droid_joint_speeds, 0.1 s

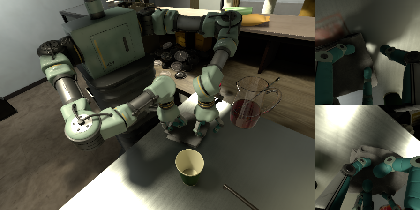R joints 75 10 -92 107 -140 107 144, 388 35 947, -1 3 -100, -17 98 3, 10, tips 0 0 147, 17 10 109, -17 10 108. L joints 89 30 -110 101 -123 85 80, 491 147 939, 3 4 -100, 85 52 5, 56, tips 0 36 146, 31 -18 146, -32 -18 146. Torso joints 467. Camera 769 -218 1519, -65 35 -68, 59 79 -15

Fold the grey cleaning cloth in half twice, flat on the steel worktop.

[0.01, 0.06, 0.01, 0.02, 0.02, -0.01, -0.04, 0.93, 0.000, 0.000, 0.000, 0.000, 0.000, 0.000, 0.000, 0.000, 0.000, 0.00, 0.00, 0.00, 0.00, 0.00, 0.00, 0.00, 0.60, 0.000, 0.000, 0.000, 0.000, 0.000, 0.000, 0.000, 0.000, 0.000, 0.000]
